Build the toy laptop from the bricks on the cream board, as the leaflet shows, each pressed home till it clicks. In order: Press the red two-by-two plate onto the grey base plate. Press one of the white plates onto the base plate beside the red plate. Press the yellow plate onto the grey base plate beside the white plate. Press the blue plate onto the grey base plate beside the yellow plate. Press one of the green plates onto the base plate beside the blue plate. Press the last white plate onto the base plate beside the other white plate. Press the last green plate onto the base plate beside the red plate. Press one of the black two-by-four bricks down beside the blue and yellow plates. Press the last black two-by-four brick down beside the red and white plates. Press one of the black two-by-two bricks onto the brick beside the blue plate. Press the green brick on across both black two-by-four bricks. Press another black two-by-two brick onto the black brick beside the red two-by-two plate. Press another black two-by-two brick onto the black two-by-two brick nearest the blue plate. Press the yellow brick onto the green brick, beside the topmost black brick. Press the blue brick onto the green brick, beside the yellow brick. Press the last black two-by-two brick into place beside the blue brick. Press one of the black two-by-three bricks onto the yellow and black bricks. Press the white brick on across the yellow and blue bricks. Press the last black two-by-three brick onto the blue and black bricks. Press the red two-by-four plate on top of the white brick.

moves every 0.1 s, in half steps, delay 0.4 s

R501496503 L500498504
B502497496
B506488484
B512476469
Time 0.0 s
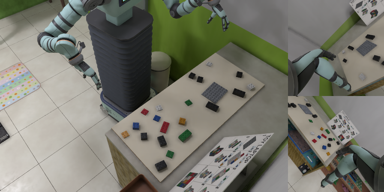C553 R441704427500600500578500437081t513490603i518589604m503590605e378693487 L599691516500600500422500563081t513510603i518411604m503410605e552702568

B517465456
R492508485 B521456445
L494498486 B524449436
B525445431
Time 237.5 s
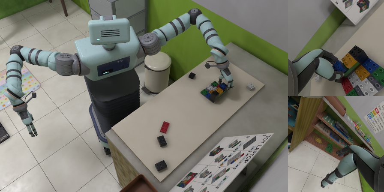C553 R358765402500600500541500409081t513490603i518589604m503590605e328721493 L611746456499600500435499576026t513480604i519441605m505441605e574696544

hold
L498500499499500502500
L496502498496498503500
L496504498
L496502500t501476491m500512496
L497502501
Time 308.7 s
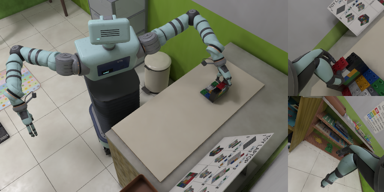C553 R358765402500600500541500409081t513490603i518589604m503590605e328721493 L608740452505599485438515577016t514481590i514441592m505463557e572701549

L497498501
hold
hold
L499500502497500501500
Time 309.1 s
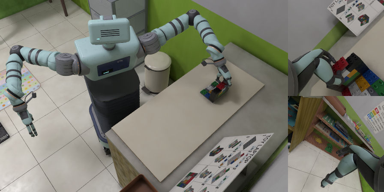C553 R358765402500600500541500409081t513490603i518589604m503590605e328721493 L608740452505599485438515577016t514481590i514441592m505463557e572701548

L498502504
L498502504
L499502502
L501502503
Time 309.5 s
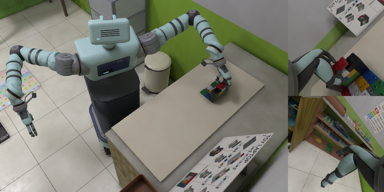C553 R358765402500600500541500409081t513490603i518589604m503590605e328721493 L607740451504599484438515577016t514481590i514441592m505463557e573701548

L502502501
hold
L500500500
L499502502
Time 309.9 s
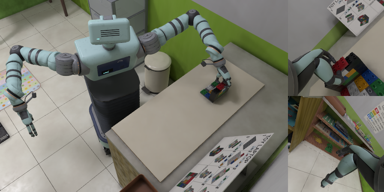C553 R358765402500600500541500409081t513490603i518589604m503590605e328721493 L607741452504599484438515577016t514481590i514441592m505463557e572701549

hold
L499502502
hold
hold
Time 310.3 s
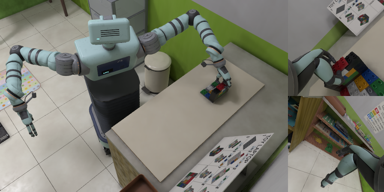C553 R358765402500600500541500409081t513490603i518589604m503590605e328721493 L608742451504599484438516577016t514481590i514441592m505463557e572701549

L499498502t500499500i500504499
L499496502i500501500
Lt500501500i500499500
L499496502t500502500i500498500
L500490500508500502500t500503500i500497500
L503484499518500505500t500497500i500503500m500500506
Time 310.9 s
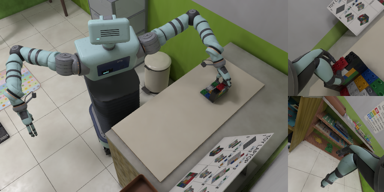C553 R358765402500600500541500409081t513490603i518589604m503590605e328721493 L607742452504599483438516577016t514481590i514441592m505463557e572701549

L501484498522500505500t500495500i500505500
L500484500522498505500
L500488500t501497500i501505500
L499494502504500500500i501505500
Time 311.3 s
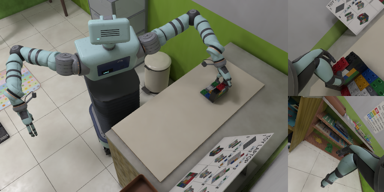C553 R358765402500600500541500409081t513490603i518589604m503590605e328721493 L608741452503599488438511577019t514483590i514439592m505463557e573700548

L499496502t501498500i501505500
Lt500498500i500505500
Lt500497500i500505500
Lt500497500i500505500
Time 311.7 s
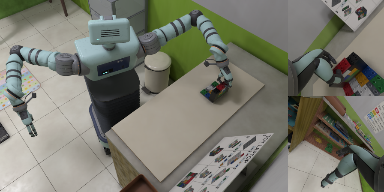C553 R358765402500600500541500409081t513490603i518589604m503590605e328721493 L608739451500600500437500578012t514478590i514444592m505463562e575697542

Lt500496500i501505500
Li501505500
Lt500497500i501505499
Lt500496500
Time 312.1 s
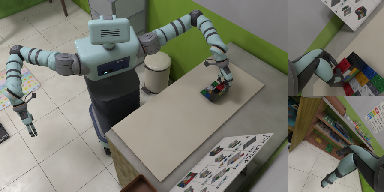C553 R358765402500600500541500409081t513490603i518589604m503590605e328721493 L608739451500600501437500578005t515475591i515451592m505463563e576697542

Lt500496500
Lt500495500
Lt500495500
Lt500495500
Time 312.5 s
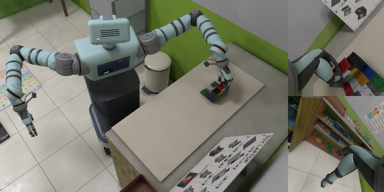C553 R358765402500600500541500409081t513490603i518589604m503590605e328721493 L608739451500600501437500578000t515471591i516457592m505463563e576697542

Lt500499499i500502499m500500499
Lt500498498i500503498m500500498
L499498502m500500497
L499500502m500500497
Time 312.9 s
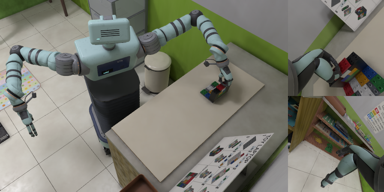C553 R358765402500600500541500409081t513490603i518589604m503590605e328721493 L608739451500600501437500578000t515467591i516457592m505463563e576697542

L499504502m500500497
L499506502
L499510502
L498514504m500500499
L498520504t502491495i502508495
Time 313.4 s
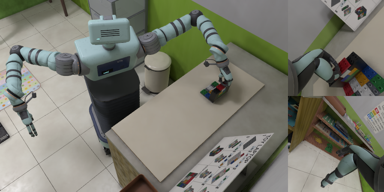C553 R358765402500600500541500409081t513490603i518589604m503590605e328721493 L608739451500600501437500578000t514467591i516458591m505463559e576697542

L499526502t503485491i503514491m500500499
L501530503t503482488i504517488m500500498
L501534503m500500497
L501534503t503482489
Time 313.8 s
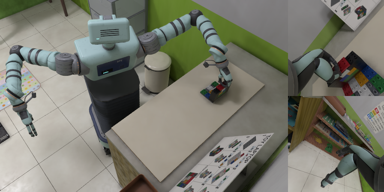C553 R358765402500600500541500409081t513490603i518589604m503590605e328720493 L608740451501600500437501578000t514466590i516457590m505463558e576697542

L501530503i504517489m500500498
L501512503m500499498
L501492503t503483490i504516490e502508501
L501484503t502490494i502509494m500500501
